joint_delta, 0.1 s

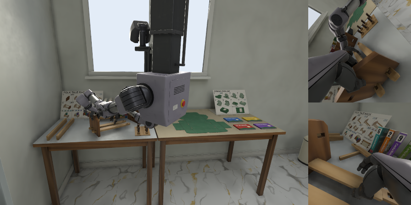R joints 26 -6 82 2 -63 24, 657 -190 834, 15 36 -92, 96 -28 5, 52, tips 15 13 124, 24 81 126, 5 81 125, -11 40 66, -27 38 59. L joints 59 -17 43 28 -89 -105, 676 -13 911, 37 -10 -92, 39 92 6, 12, tips 15 -29 124, 21 -57 125, 5 -55 125, -11 -53 122, -29 -52 109. Torso joints 419. Base. Camera -451 766 1438, 54 -79 -28, -82 -57 2

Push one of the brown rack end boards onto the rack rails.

R513499508448478573499t500500500i500501500m500500500r500500500l500500501 L498502492501504496488t502467486i498518492m500507497r500505498l500500500 B500500500
